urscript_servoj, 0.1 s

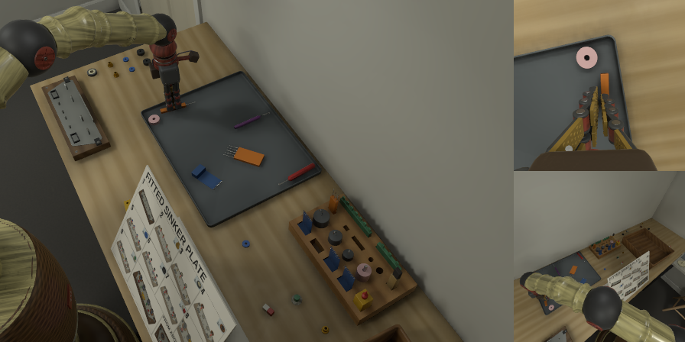R joints -45 38 34 53 1 56 -144, 546 516 41, -2 0 -100, -14 99 1, 4. Torso joints 187. Base. Camera 565 -600 1196, 12 57 -81, 98 -22 -1
servoj([-0.7769, 0.6620, 0.5910, 0.9219, 0.0239, 0.9733, -2.5139])
rq_move(247)
set_torso([0.187])
set_base([0.000, 0.000, 0.0000])

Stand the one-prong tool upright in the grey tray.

servoj([-0.7456, 0.8206, 0.4705, 0.7816, 0.0963, 1.1904, -2.5726])
rq_move(206)
set_base([0.000, 0.000, 0.0003])
